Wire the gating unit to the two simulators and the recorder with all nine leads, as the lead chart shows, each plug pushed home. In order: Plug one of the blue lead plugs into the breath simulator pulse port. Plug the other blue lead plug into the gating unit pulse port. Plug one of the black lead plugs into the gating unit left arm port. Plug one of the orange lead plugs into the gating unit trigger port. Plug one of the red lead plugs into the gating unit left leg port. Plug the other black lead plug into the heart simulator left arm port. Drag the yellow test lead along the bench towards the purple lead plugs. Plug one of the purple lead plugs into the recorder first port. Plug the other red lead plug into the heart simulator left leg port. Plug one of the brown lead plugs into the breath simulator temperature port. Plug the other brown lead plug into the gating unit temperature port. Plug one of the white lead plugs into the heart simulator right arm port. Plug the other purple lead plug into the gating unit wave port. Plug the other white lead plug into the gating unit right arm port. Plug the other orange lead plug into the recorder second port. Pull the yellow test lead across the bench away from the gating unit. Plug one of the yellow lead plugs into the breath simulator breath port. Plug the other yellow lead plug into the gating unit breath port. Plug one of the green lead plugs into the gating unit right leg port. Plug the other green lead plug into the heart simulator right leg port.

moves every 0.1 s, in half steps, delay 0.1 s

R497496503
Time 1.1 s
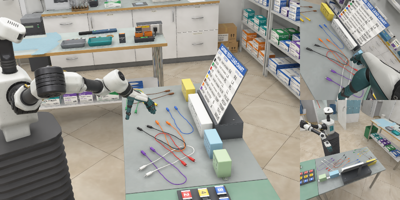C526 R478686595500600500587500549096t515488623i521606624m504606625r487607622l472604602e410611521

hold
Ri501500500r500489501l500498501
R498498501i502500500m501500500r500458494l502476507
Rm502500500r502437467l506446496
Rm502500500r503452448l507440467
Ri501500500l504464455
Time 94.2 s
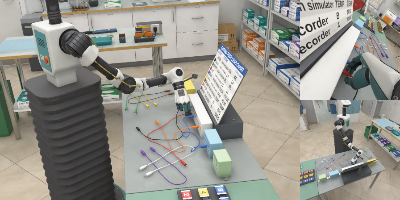C526 R539734678513599501510500401013t514531624i522560625m506557625r490543556l478542551e456681671

Ri500501500
hold
Rt501505500i501497500m500496500r500498509l501497508
R497498500
Rt501505500i501496500m500496500
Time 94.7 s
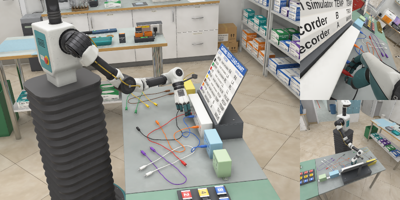C526 R539734678513599501510500401010t515534624i524559625m506557625r490540564l478539558e456681671

R499498498t500499500i500501500m500496500
R500498500m500495500
R503496503t501504499i499498499m500500499
R507496505t502518495i499491498m500496497r500500498l501501498
R511496506t504528489i498486495m499491494r500500497
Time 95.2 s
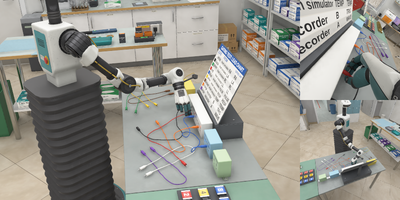C526 R540734678512599501510500401008t514535624i524559625m506556625r490540565l479539559e457680671

R515494508t505531486i497484494m499486493r500500497l501500497
R518492508t505529487r500500497l501500497
R522492510i497484493r500500497
R522494510i498483493m500486492r500500497l500500498
R522494510i498484494r500500497l500500498
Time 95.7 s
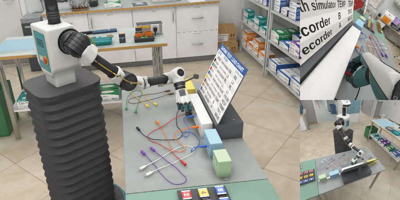C526 R541734679511599500510499400006t512537624i523559625m504556625r490540561l479539555e460677673

R522494510
Rm503487493r500501498l500501498
hold
hold
R519492513m501485492r499501498l500501499
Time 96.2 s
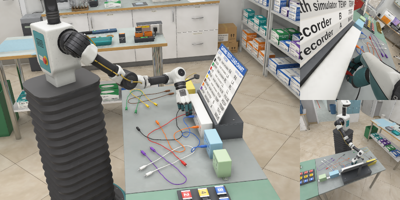C526 R541734679511599500509499400006t511538623i524559626m505557625r491541558l479540552e460676674

R519492515
R519490515
R519486513i497483493r500502499l500501499
R519486510
R515492505
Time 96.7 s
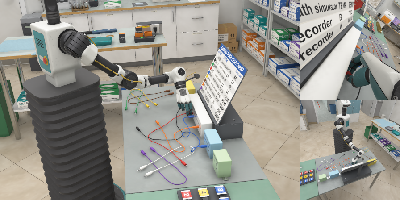C526 R542733679511599500509499400006t513538623i524560626m506557625r490543556l478542551e461676674

R514494504
R513496502
R512498505
R512502508
R513500512
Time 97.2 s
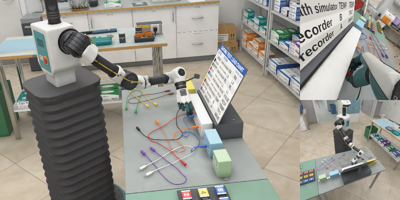C526 R542734679512599501510499400006t512538623i524560626m506557625r490543556l478542551e460677673

R513498515
R513496512
R514494509
R512494508
hold
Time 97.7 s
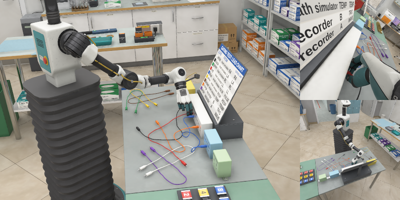C526 R542734679512599500510499400006t513538623i524560626m506557625r490543556l478542551e460676674

hold
R504496505t504521491i498487495m500488494
R498496501500498497500t501507498i499495499m500496499
R496496501t500499500i500501500m500501500
R496494501t500497500i499503500m500503500
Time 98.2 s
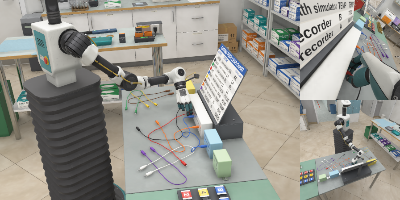C526 R541734679512599501510499401008t513537624i524561626m506558626r490543556l478542551e459678673

R481476493t500495500i499505500m500505500
R463454485500498500500t501493500i500505499m500507500r500498504l500498504
R446438478500488500500i500502500m500505500l500499503
R438432474500478500500t502497501i500500499m500502500r500498507l501498505
R433452463500462503500r500500504l500500503
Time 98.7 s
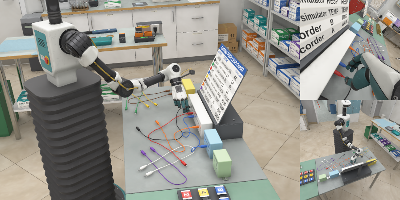C526 R533723675513599502518500402022t514529624i523566626m506566625r490541561l478540554e450687665

R433484450500448503500i500499500r500500504l500500503
R436510439498438501500l500500502
R444520435498434501500r500500502
R444514442498434501500r500500502l501500501
R441506453498434501500m501500500
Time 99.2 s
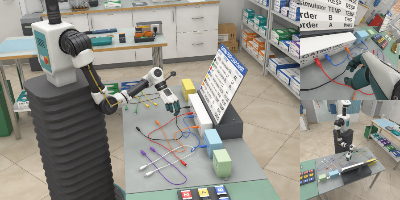C526 R518724661509599507564500423021t515529625i523565626m506565625r490541565l478540558e430698639

R437500464500436500500l500500501
R437496470500436500500l500499501
R435494474498436501500
R433494481498436501500
R428498491498434501500
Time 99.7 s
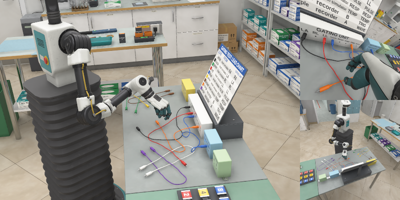C526 R502724653504600509595499469021t515529625i523565626m507565625r490541566l478539559e415691606

R422498499500434500500
R423500500500436500500
R425502496498436501500
R441506493500446503500
R459510493501456502500
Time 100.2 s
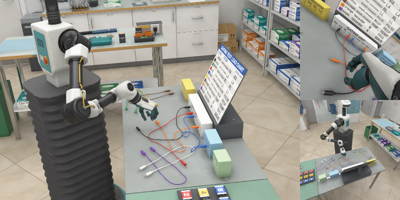C526 R483724651499600508597500523021t515529625i523565626m507565625r490541566l478539559e415664575

R473512494500464500500
R468514491500474500500
R457516487500486503500e556418483
R460514487e519458491
Re500486497
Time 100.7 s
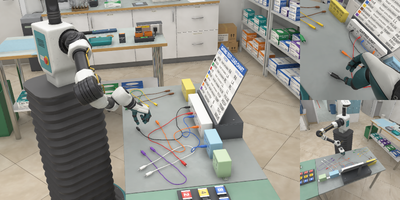C526 R474728647496600508591500542021t515529625i523565626m507565625r490541566l478539559e431640567

hold
R501500504
hold
hold
R501500504499500498500
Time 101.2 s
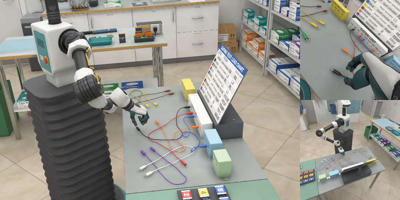C526 R474728647496600508591500541021t515529625i523565626m507565625r490541566l478539559e431640567

R502500506497502497500
R496504517499500498500
R490508528
R488508532
R491516529500498500500
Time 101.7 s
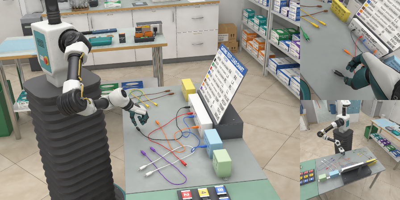C526 R472730650497600508591500541021t515529625i523565626m507565625r490541566l478539559e407660573

R493530525
R496536520
R496534511
R498528507
R500524503
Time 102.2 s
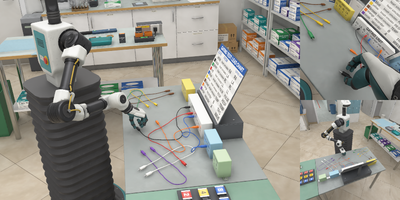C526 R471738654497600508591500542021t515529625i523565626m507565625r490541566l478539559e393674586

R500514503
hold
hold
Rt500506500i500494500m500495501
hold
Rt500506500i500493500m500495500
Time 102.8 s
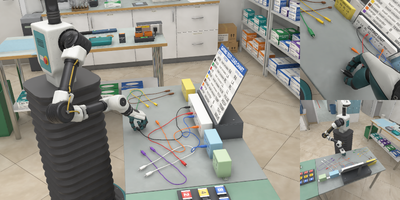C526 R471739654497600508591499542015t515532625i524562626m507563626r490541566l478539559e392675587

Rt500505500i500493500m500494500
Rt500501500i500498500m500494500
Rt501507498i499496498m499498499
Rt502517494i498492497m499495497r500500497l500500498
Rt503525490i498489495m499492495l501500497
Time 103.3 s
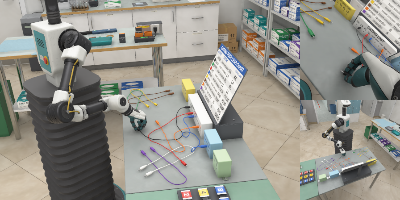C526 R471739654497600508591499542009t515534625i524557626m506558626r490541566l478539559e392675587

R500500500i498488495m499490495r500500497
Ri498487495r500500497l501501497
Rt502522491r500500497
Rr500500497l500500498
Rr500500497l500500498
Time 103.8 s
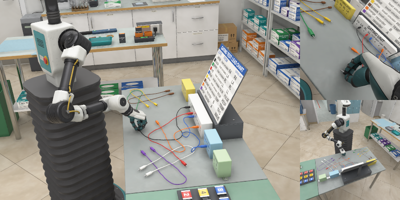C526 R471739653497600508591500542007t515536624i524557626m506558625r490541561l479540555e393675587

hold
R500498503r500501497l500501498
R501484502
R503468503
R511448504500502500500r499501499l500501499
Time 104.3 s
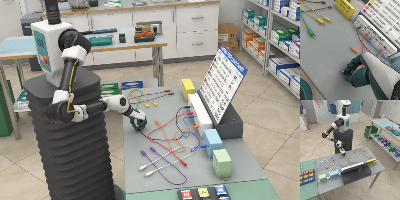C526 R471738653497600508591500542006t515536624i524557626m506558625r490541557l479541552e395673584

R521434506500508500500
R541422504497524500500
R559418504497542500500
R569426503496556498500
R566440503494562500500
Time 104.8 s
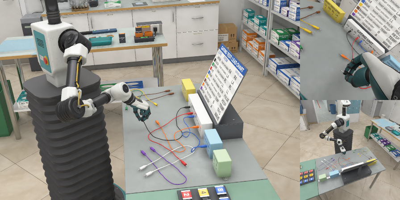C526 R481721653498600508597500523006t515536624i524557626m506558625r490542556l478542551e412670580

R556456504494564500500
R548464506494562500500
R539474508493562501500
R535482509494564502500
R527492513495562504500
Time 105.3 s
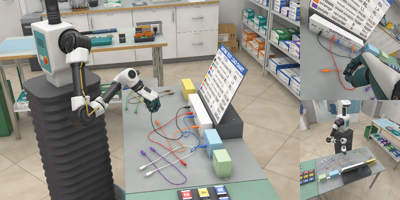C526 R493711653501600504595500470006t515536624i524557626m506558625r490542556l478542551e413694614

R529496515494556502500
R534500515496540501500
R539502511498522501500
R527502506498508501500
hold
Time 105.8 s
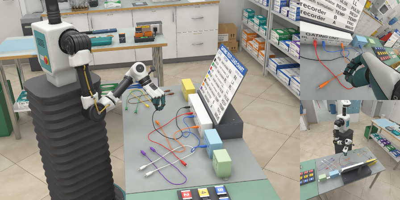C526 R502711656501600501579500439006t515536624i524557626m506558625r490542556l478542551e422698631

hold
hold
hold
hold
R500498503
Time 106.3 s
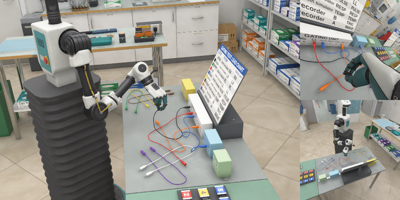C526 R502711656500600501579500438006t515536624i524557626m506558625r490542556l478542551e422698631

R501500504
hold
hold
hold
B501501501
B506507510
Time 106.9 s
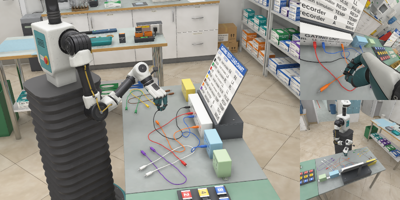C526 R503712656500600501579500439006t515536624i524557626m506558625r490542556l478542551e422698632

B515519525
Ri497487495m500490495r500501499 B525530539
B531539550
B534542555
B533542554
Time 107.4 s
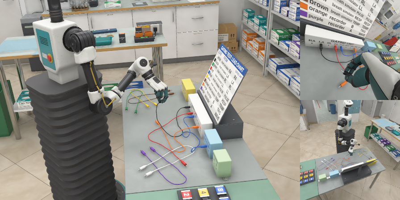C526 R504712691500600501586500449006t515536624i524557626m506558625r490543556l478542551e428699662

B528536546
B521527535
B512514520
hold
hold
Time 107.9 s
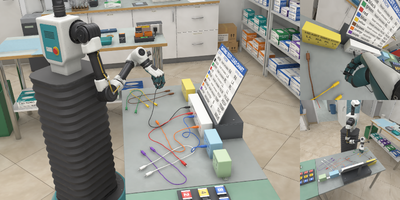C526 R501711726501600500592499461006t515536624i524557626m506558625r490543556l478542551e430698680

hold
hold
hold
hold
hold
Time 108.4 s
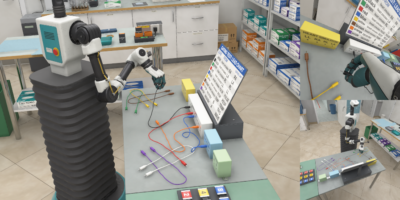C526 R501711724500600501592500461006t515536624i524557626m506558625r490543556l478542551e430699681

hold
hold
hold
hold
hold
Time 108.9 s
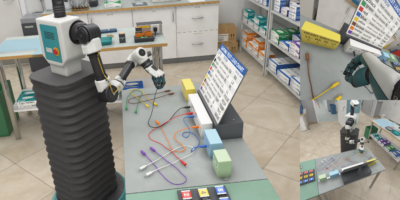C526 R501712724500600501592500461006t515536624i524557626m506558625r490543556l478542551e430698680

R522502513500514500500
R549506523502528499500
R585512540502542499500
R601516555503550497500
R596518568503556497500
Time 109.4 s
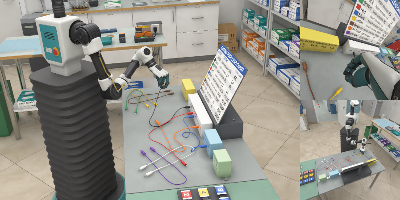C526 R513714730501600502582500442006t515536624i524557626m506558625r490543556l478542551e442696694

R573520574503558497500
R540522585502562496500
R509526596502564493500
R491526593502556493500
R489524581502544496500
